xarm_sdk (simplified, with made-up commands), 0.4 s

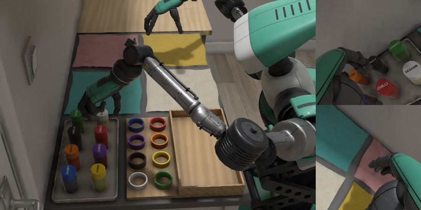R 497 -283 162, 0 0 -100, 100 0 0, 96, tips 15 -12 123, 21 106 124, 4 106 125, -13 107 122, -28 104 102. L 704 137 139, -1 0 -100, -100 0 1, 58, tips 15 -10 124, 24 -84 126, 6 -83 125, -10 -40 66, -21 -39 60. Base. Camera 617 1008 863, -6 -78 -63, -100 7 1
right.set_servo_cartesian([497.3, -283.0, 161.7, -180.0, 0.0, 90.0])
right.set_gripper_position(850)
right.move_thumb(15.0, -12.0, 123.1)
right.move_index(21.1, 105.6, 124.2)
right.move_middle(4.0, 106.3, 125.3)
right.move_ring(-12.5, 106.7, 121.6)
right.move_little(-28.1, 104.3, 102.2)
left.set_servo_cartesian([703.8, 136.8, 138.7, 179.7, 0.0, -90.1])
left.set_gripper_position(517)
left.move_thumb(15.2, -10.1, 124.3)
left.move_index(23.7, -83.8, 125.6)
left.move_middle(5.8, -83.2, 125.3)
left.move_ring(-10.3, -40.3, 65.9)
left.move_little(-21.2, -39.4, 59.6)
base.move(0.0, 0.0, 0.0)

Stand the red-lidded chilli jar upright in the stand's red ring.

right.set_servo_cartesian([497.4, -282.9, 161.5, -180.0, 0.0, 90.0])
left.set_servo_cartesian([713.6, 138.0, 108.7, 179.9, 0.0, -90.0])
left.set_gripper_position(515)
left.move_thumb(15.3, -9.8, 124.3)
left.move_middle(5.8, -83.4, 125.3)
left.move_ring(-10.4, -40.3, 65.7)
left.move_little(-21.5, -39.4, 59.8)
